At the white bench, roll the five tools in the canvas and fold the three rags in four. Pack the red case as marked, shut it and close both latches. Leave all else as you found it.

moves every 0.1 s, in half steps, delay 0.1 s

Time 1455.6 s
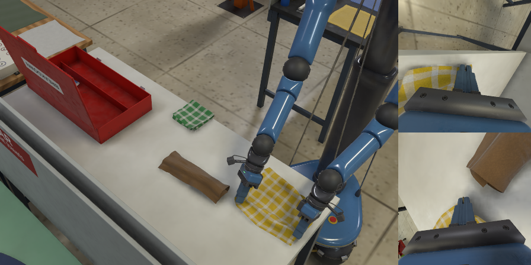C546 R544823470468584456477538590002e597739560 L593823434464584460443446438003e671747508

hold
hold
hold
hold
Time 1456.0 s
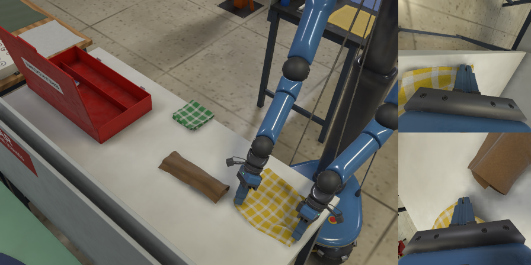C546 R544823469467583456477539589002e596738558 L592823434463584460444445438003e670746507

hold
L495508493510498490500
L492512491519498482500
L493504492513500487500
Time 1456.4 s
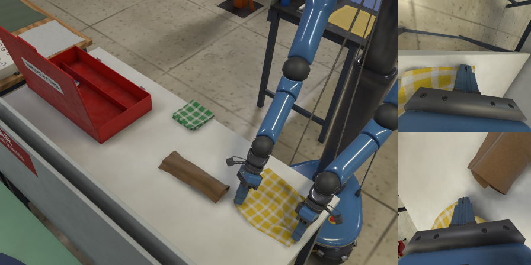C546 R544823469467583456477539589002e596738558 L592824433467587464442451435003e668745505

hold
hold
L502498501
hold
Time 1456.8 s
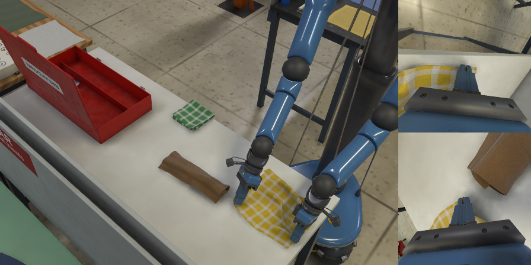C546 R544823469467584456477539589002e596738558 L591825432471590467440456433003e664741501

hold
hold
L500500500501500498521
hold
